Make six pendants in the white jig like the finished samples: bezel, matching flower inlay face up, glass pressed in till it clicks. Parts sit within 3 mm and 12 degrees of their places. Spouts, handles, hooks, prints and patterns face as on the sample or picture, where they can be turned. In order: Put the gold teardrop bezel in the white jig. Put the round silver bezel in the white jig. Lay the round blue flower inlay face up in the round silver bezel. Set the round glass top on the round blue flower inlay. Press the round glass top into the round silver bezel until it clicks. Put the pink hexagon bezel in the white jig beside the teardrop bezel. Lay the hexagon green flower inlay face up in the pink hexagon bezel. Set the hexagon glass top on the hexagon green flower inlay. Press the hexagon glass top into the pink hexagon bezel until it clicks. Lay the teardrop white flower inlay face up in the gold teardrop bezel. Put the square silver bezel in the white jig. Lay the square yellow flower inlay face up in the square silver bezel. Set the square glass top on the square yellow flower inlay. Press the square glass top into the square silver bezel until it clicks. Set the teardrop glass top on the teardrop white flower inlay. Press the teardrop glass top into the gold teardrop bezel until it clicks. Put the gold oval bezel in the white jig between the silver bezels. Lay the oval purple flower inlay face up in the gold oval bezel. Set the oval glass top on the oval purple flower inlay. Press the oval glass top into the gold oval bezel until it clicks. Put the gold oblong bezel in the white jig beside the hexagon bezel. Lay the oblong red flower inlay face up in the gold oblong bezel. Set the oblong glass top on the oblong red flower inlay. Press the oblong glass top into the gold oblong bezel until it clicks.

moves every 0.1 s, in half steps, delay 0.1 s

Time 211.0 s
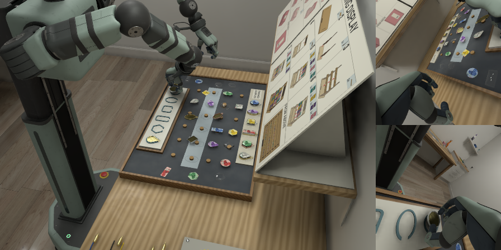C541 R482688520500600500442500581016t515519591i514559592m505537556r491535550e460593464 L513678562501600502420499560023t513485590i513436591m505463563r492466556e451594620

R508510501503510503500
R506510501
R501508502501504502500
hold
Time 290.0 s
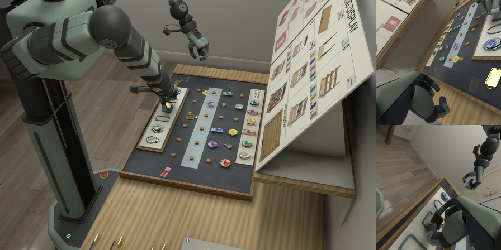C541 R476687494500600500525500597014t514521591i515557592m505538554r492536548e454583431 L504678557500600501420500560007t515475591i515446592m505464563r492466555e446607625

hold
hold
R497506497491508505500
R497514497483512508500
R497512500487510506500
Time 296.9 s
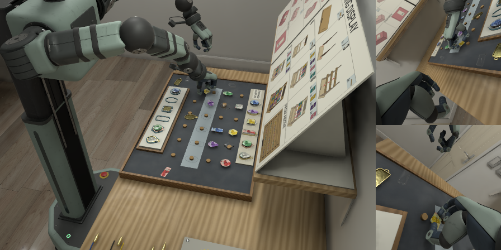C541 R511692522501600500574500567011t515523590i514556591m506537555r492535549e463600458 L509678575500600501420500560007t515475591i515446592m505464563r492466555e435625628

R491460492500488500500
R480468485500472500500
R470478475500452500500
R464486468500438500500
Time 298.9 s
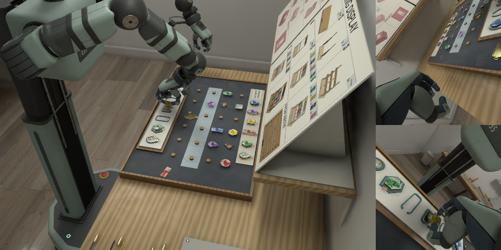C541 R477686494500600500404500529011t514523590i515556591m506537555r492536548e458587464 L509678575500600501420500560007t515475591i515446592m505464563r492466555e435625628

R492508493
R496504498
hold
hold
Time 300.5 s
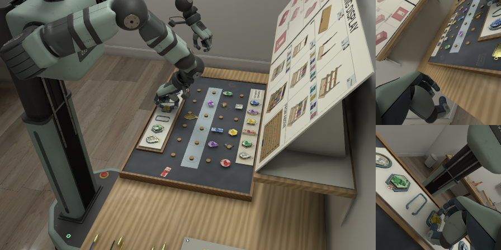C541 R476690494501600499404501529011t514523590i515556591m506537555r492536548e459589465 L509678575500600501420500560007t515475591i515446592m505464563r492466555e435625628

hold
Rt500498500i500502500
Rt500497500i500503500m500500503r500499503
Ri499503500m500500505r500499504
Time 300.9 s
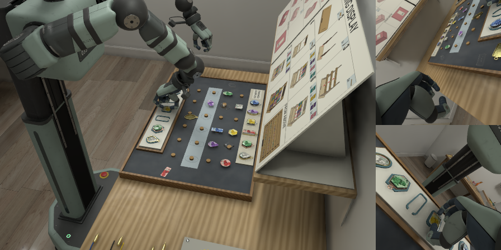C541 R476690494501600499404501529013t514521590i515557591m506537555r492536548e459589465 L509678575500600501420500560007t515475591i515446592m505464563r492466555e435625628

Rm500500505r500498505
Rm500500504r500499504
hold
Rm500500502r500500502
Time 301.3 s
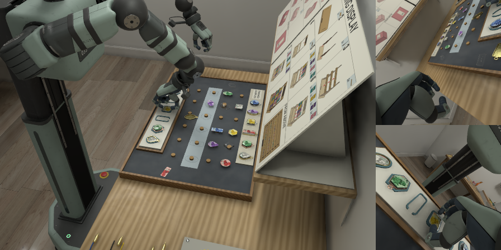C541 R476690494501600499404501529016t514519590i514560591m505537561r492534554e459589465 L509678575500600501420500560007t515475591i515446592m505464563r492466555e435625628

hold
hold
R497490500
R499482498500502500500t500498500i500502500
R504478492500510500500
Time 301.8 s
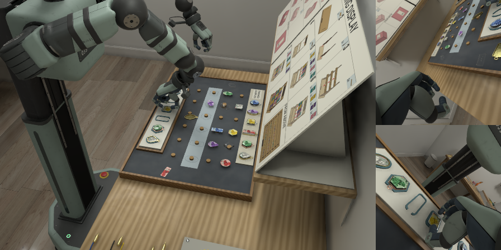C541 R476688494501600499404501529017t514519590i514560591m505537562r492534555e459588465 L509678575500600501420500560007t515475591i515446592m505464563r492466555e435625628

R512480483500520500500i500501500
R529484469502540499500
R544490456503558500500
R552496450501568502500
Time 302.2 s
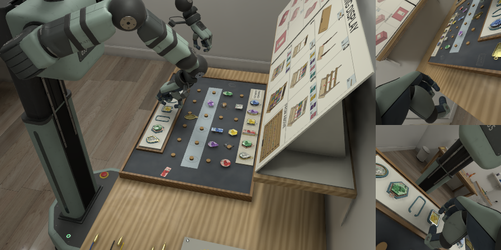C541 R482685488501600500415501553019t513517590i514561591m505537562r492534555e459587454 L509678575500600501420500560007t515475591i515446592m505464563r492466555e435625628

R554498446500572500500e499520406
R554498449500572500500
R554498449500572500500
R554498449500572500500
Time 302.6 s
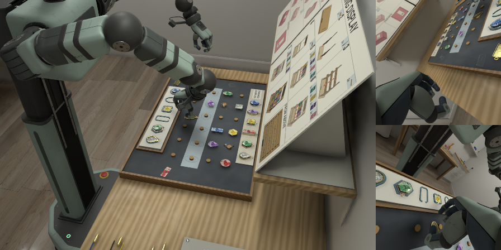C541 R493685477499600500453500588019t513517590i514561591m505537562r492534555e458590436 L509678575500600501420500560007t515475591i515446592m505464563r492466555e435625628

R554498449502572499500
R554498449502572499500
R552498447500572500500
R554498449500572500500
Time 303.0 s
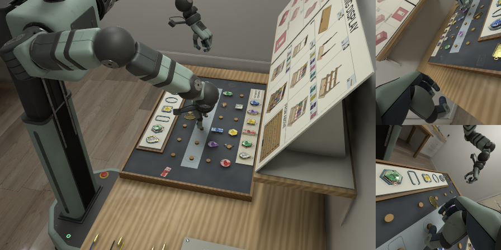C541 R505685467499600500503500600019t513517590i514561591m505537562r492534555e454593424 L509678575500600501420500560007t515475591i515446592m505464563r492466555e435625628

R554498449499572498500
R555498448499572498500
R552498447502570499500
R551502448502570499500e492518478
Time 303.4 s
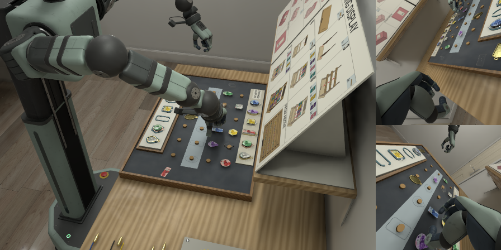C541 R517685456499600500553500585019t513517590i514561591m505537562r492534555e451594417 L509678575500600501420500560007t515475591i515446592m505464563r492466555e435625628

R549506453500566500500
R537506463500550500500
R521504478499530498500
R508500491499514498500
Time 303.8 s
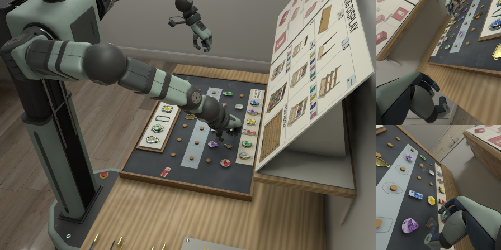C541 R525686448499600500580500560019t513517590i514561591m505537562r492534555e451597415 L509678575500600501420500560007t515475591i515446592m505464563r492466555e435625628

R500498497
hold
hold
R499514498
R499528498499496498500
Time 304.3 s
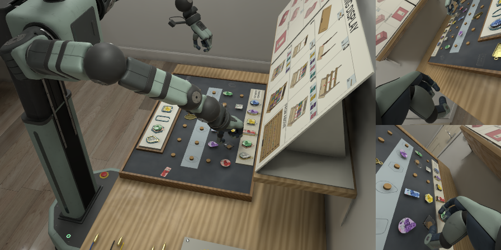C541 R525686448500600500581500559019t513517590i514561591m505537562r492534555e451597416 L509678575500600501420500560007t515475591i515446592m505464563r492466555e435625628

R499532498
R499526498
R499516498
R496510498
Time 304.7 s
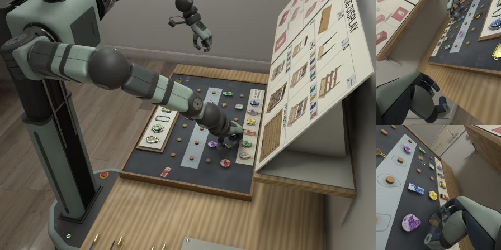C541 R526693448500600499580500560019t513517590i514561591m505537562r492534555e453601417 L509678575500600501420500560007t515475591i515446592m505464563r492466555e435625628

hold
hold
Rt500502500i500498500
Rt501505500i501495500
hold
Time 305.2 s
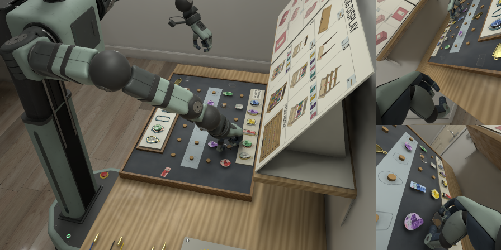C541 R525694448500600499580500560016t514519590i514559591m505537562r492534555e453602417 L509678575500600501420500560007t515475591i515446592m505464563r492466555e435625628

Ri501495500
Rt500502500i500495500
Rt500499499i500499499
Rt500502499i500497498m500500498r500500498
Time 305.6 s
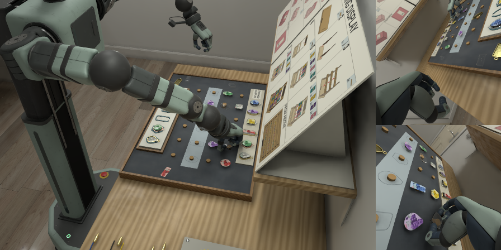C541 R526693448500600499580500560013t514521591i515555592m505537562r492534555e453602417 L509678575500600501420500560007t515475591i515446592m505464563r492466555e435625628

Rm500500497
Rt500505499i500496499r500500497
Rm500500497
Ri500495499r500500498
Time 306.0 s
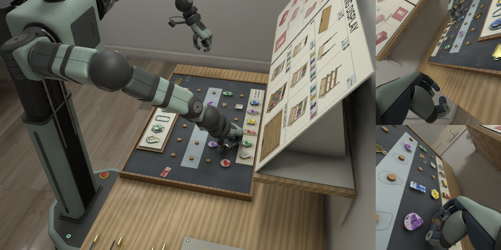C541 R525694447500600499580500560011t514522590i515555591m506537559r492534553e453602417 L509678575500600501420500560007t515475591i515446592m505464563r492466555e435625628

Ri501495499m500500497r500500498
Rr500500498
Rm500500497r500500498
R499496498
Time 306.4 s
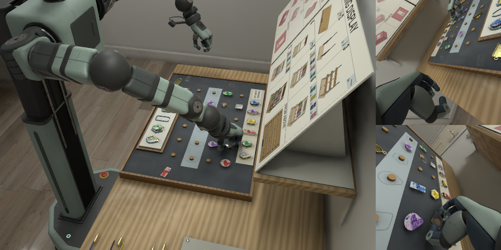C541 R525693448500600499580500560011t514522591i515555592m506537556r492534550e453602417 L509678575500600501420500560007t515475591i515446592m505464563r492466555e435625628

R497492500m500500498r500501498
R497482500
R496472501
R486466509502504499500
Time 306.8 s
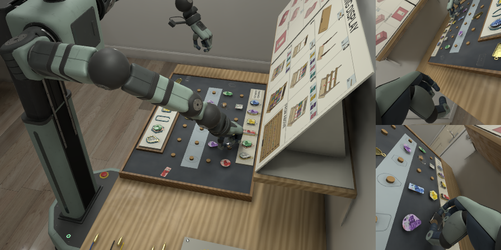C541 R525690448500600499580500560011t514522591i515554591m506537554r492535548e452599416 L509678575500600501420500560007t515475591i515446592m505464563r492466555e435625628

R472466520502512499500m500501499r500501499
R447476543500526500500
R428484563500538500500e489464499
R415492576500544500500
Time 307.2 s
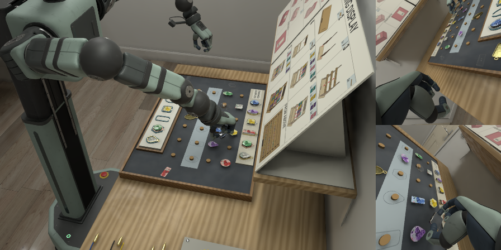C541 R516685456500600500589500546011t514522591i515554591m506538553r492536548e449591415 L509678575500600501420500560007t515475591i515446592m505464563r492466555e435625628

R412498579501544502500
R409500581501544502500
R410502580500546500500
R412500579500546500500
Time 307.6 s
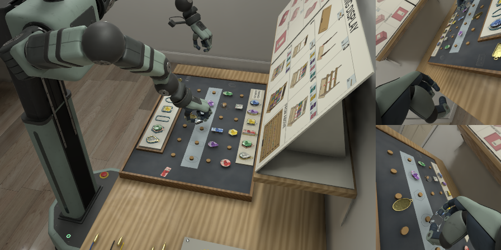C541 R498685473500600500599500516011t514522591i515554591m506538553r492536547e453586426 L509678575500600501420500560007t515475591i515446592m505464563r492466555e435625628

R410500580500546500500
R411502577500546500500
R420506570500544500500
R439508552500534500500
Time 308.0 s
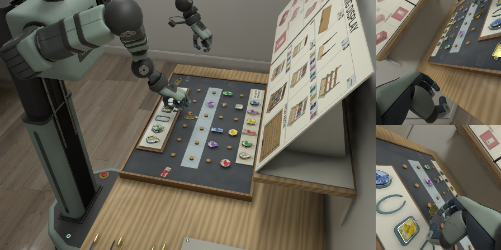C541 R481685490500600499599500485011t514522591i515554591m506538553r492536547e459585456 L509678575500600501420500560007t515475591i515446592m505464563r492466555e435625628

R460510530500522500500t501504498
R480508511500512500500
R493506501
hold
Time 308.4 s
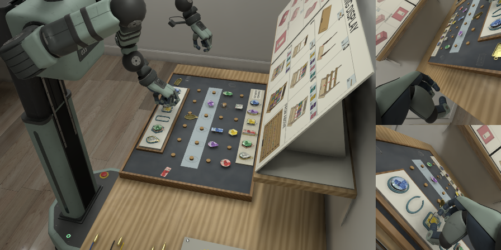C541 R476687494500600499597500475011t514522591i515554591m506538553r492536547e458588467 L509678575500600501420500560007t515475591i515446592m505464563r492466555e435624628

hold
hold
R497502500508504509500
R499504498514508517500
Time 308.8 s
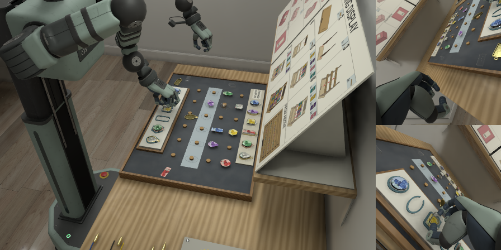C541 R476687494498600501597502474011t514522591i515554591m506538553r492536547e459588465 L509678575500600501420500560007t515475591i515446592m505464563r492466555e435625628

R500506497514508517500
R500506497510504512500
Re504510479
hold
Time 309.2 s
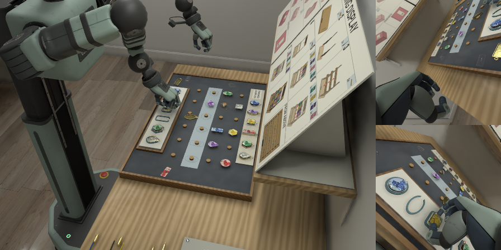C541 R476689494489599508595513471011t514522591i515554591m506538553r492536547e460589457 L509678575500600501420500560007t515475591i515446592m505464563r492466555e435625628

R496500501
hold
R497500497
hold
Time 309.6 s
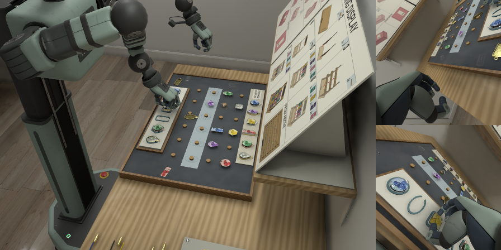C541 R476689494489599508595513471011t514522591i515554591m506538553r492536547e460589457 L509678575500600501420500560007t515475591i515446592m505464563r492466555e435625628

hold
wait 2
R497500497
hold
hold
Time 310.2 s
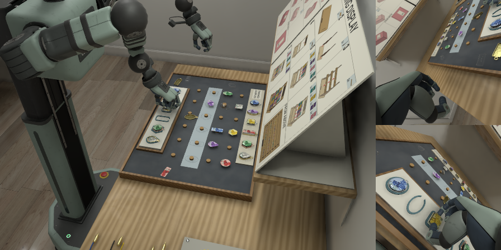C541 R476689494489599508595513471011t514522591i515554591m506538553r492536547e460589457 L509678575500600501420500560007t515475591i515446592m505464563r492466555e435625628

hold
Rt500502499i500498500
Rt501500500i500499500
Rt500499500i500501500
hold
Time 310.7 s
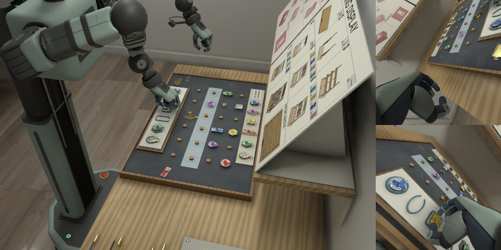C541 R476689494489599508595513471012t515522591i515555592m506538553r492536547e460589457 L509678575500600501420500560007t515475591i515446592m505464563r492466555e435625628

Rt499499500i500501500
Rt500498500i500502500
Rt500498500i500503500
Rm500499504r500499504
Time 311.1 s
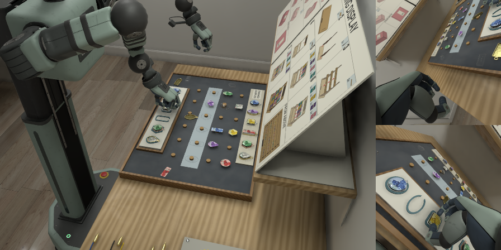C541 R476689494489599508595513471014t514520591i515556592m506538553r492536547e460589457 L509678575500600501420500560007t515475591i515446592m505464563r492466555e435625628

Rt500500499m500498506
Ri499501500m500499506r500499505
Rm500500505r500499504
Rr500499504
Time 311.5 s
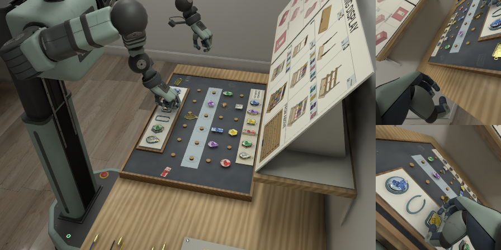C541 R476689494489599508595513471015t514519591i514559592m506536559r492534552e460589457 L509678575500600501420500560007t515475591i515446592m505464563r492466555e435625628

Rm500500502
hold
Rm500500501
R499494498
R499488498
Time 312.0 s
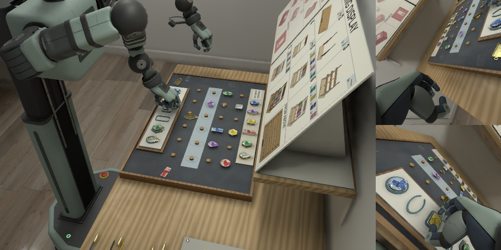C541 R476689494489599508595513471015t514520590i514559592m506536562r492534555e460589456 L509678575500600501420500560007t515475591i515446592m505464563r492466555e435625628

R496484498497500493500t500504500i500496500
R493488498485500481500t500507500i501495500
R492494499482500478500t500510500i501495500
Rt500505500i501495500
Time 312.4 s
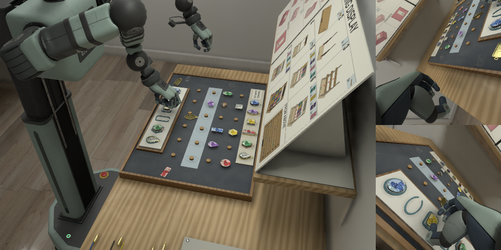C541 R476687493497600502595504471009t514524591i515555592m506537562r492534555e458588466 L509678575500600501420500560007t515475591i515446592m505464563r492466555e435625628

R499500498t501500500i500495500
R501506494t500499500i500496500
R499512496t500501500
R496514498
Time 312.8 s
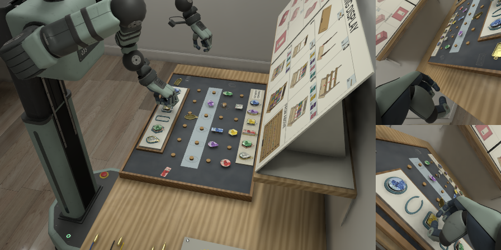C541 R476688493500600500595500470004t515527591i515550592m506537562r492534555e458589467 L509678575500600501420500560007t515475591i515446592m505464563r492466555e435625628

R496514501t500499500
R496516501t501503498i501495498m500500499r500500499
R496524501t501509496i502489495m500500497r500500498
R494530499t502515493i503485492r500500497
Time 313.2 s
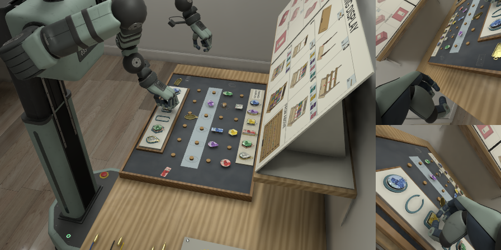C541 R476689493501600500595499470000t514529588i516547589m506537562r492534555e459590468 L508678575500600501420500560007t515475591i515446592m505464563r492466555e435625628

R494530499t502514494m500500497
R494528499t502510498i501492498m500500497r500500498
Ri501493499r500500498
Rt502508499m500500497r500500498
